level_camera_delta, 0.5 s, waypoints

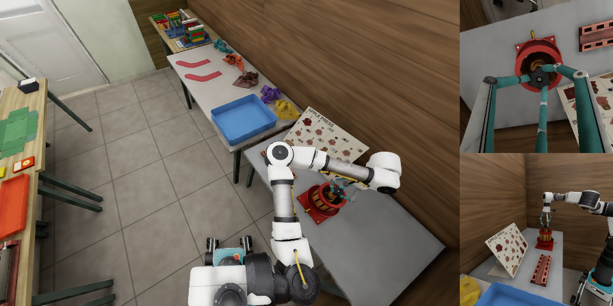R 551 815 265, 2 100 -1, 23 1 97, 36, tips 0 -19 197, 34 -2 198, 1 21 195. Base. Camera 1050, -1 85 52, 100 1 0

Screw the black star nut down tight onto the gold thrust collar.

R494498503501511501485t499529489i447492482m518468486 B500500500
